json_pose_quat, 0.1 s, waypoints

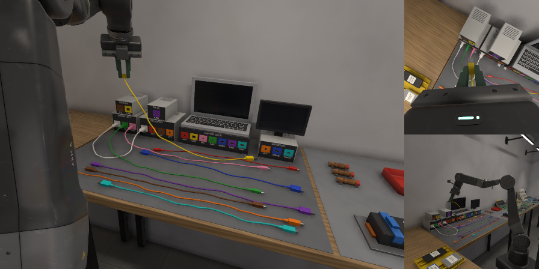R 523 377 272, 28 34 -90, 77 -64 0, 14. Base. Camera 27 -227 392, 79 46 -40, 53 -85 6
{"arm": {"position": [0.523, 0.377, 0.272], "rotation": [0.096, -0.883, -0.413, -0.203], "gripper": 0.014}, "base": [0.000, 0.000, 0.000]}

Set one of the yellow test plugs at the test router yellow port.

{"arm": {"position": [0.512, 0.394, 0.271], "rotation": [0.079, -0.913, -0.342, -0.209], "gripper": 0.000}}
